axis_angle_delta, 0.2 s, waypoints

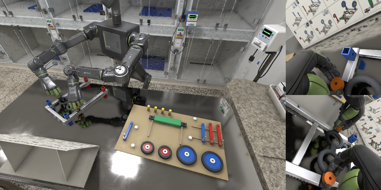R 573 -102 49, 1 5 -100, 19 98 5, 23, tips 15 27 124, 23 66 125, 6 65 125, -10 40 66, -21 39 60. L 581 89 46, 3 4 -100, -71 -70 -5, 23, tips 15 -27 125, 24 -65 125, 6 -65 125, -10 -40 66, -22 -39 60. Base. Camera 870 755 725, -61 -39 -69, -54 84 1

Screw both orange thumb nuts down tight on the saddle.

right position: 0.0 0.0 0.0; rotation: -0.14 0.04 -0.99 0.9; gripper: 2.1; thumb: 0.0 0.3 0.0; index: 0.0 0.1 0.0; middle: 0.0 0.1 0.0; ring: 0.0 0.0 0.0; little: 0.1 0.0 -0.1
left position: 0.1 0.1 0.0; rotation: 0.06 0.11 -0.99 0.5; gripper: 0.7; thumb: 0.1 -1.2 -0.3; index: -0.1 0.4 -0.1; middle: 0.0 0.4 -0.2; ring: 0.0 0.0 -0.3; little: 0.1 0.0 -0.3
base: 0.0 0.0 0.0
